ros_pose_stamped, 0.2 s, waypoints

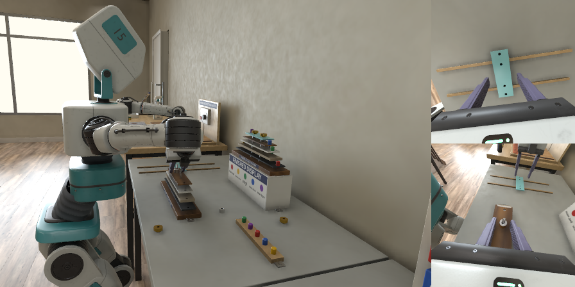R 351 -28 121, 6 76 -64, 100 -9 0, 40. L 483 372 67, 1 0 -100, 100 -9 1, 79. Base. Camera -3 -1174 477, 41 89 -20, 91 -41 4
right_pose: {position: {x: 0.3511, y: -0.0282, z: 0.1214}, orientation: {x: -0.669, y: -0.611, z: -0.311, w: 0.287}}
right_gripper: {position: 0.0397}
left_pose: {position: {x: 0.4827, y: 0.3715, z: 0.0666}, orientation: {x: 0.739, y: 0.673, z: 0.005, w: 0.002}}
left_gripper: {position: 0.0792}
base: {forward: 0.0000, left: 0.0000, turn_left: 0.000}

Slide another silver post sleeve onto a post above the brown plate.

right_pose: {position: {x: 0.3510, y: -0.0282, z: 0.1244}, orientation: {x: -0.669, y: -0.611, z: -0.312, w: 0.286}}
left_pose: {position: {x: 0.4825, y: 0.3710, z: 0.0670}, orientation: {x: 0.736, y: 0.677, z: 0.004, w: 0.003}}
base: {forward: 0.0001, left: 0.0000, turn_left: 0.000}
